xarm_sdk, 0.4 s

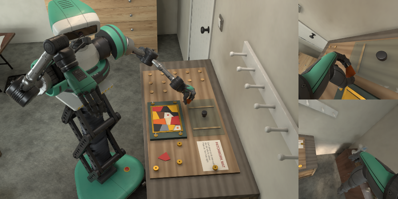R 508 -306 639, 0 0 -100, 100 0 0, 96, tips 15 -12 123, 21 106 124, 4 106 125, -13 107 122, -28 104 102. L 399 431 85, 0 1 -100, 2 -100 -1, 37, tips 15 -20 124, 24 -73 125, 6 -71 125, -10 -40 64, -21 -39 58. Base. Camera 1184 -724 1319, -52 54 -66, 74 67 -4
right.set_servo_cartesian([508.3, -306.0, 639.3, -179.9, 0.2, 89.9])
right.set_gripper_position(850)
right.move_thumb(14.9, -12.0, 123.1)
right.move_index(21.1, 105.6, 124.2)
right.move_middle(3.9, 106.3, 125.3)
right.move_ring(-12.5, 106.7, 121.6)
right.move_little(-28.1, 104.3, 102.2)
left.set_servo_cartesian([399.2, 431.4, 85.4, -179.3, 0.2, 1.0])
left.set_gripper_position(325)
left.move_thumb(15.4, -20.2, 124.3)
left.move_index(23.6, -72.5, 125.1)
left.move_middle(6.4, -71.2, 125.1)
left.move_ring(-9.6, -40.0, 63.6)
left.move_little(-21.5, -39.0, 57.8)
base.move(0.0, 0.0, 0.0)

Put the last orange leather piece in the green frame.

right.set_servo_cartesian([507.7, -305.5, 639.6, -179.9, 0.1, 90.0])
left.set_servo_cartesian([416.9, 380.0, 84.1, -180.1, 0.5, 10.7])
left.set_gripper_position(295)
left.move_thumb(15.3, -22.8, 123.5)
left.move_middle(6.3, -69.3, 124.6)
left.move_ring(-9.7, -40.1, 63.9)
left.move_little(-21.3, -39.0, 58.4)
base.move(0.1, 0.1, 0.0)
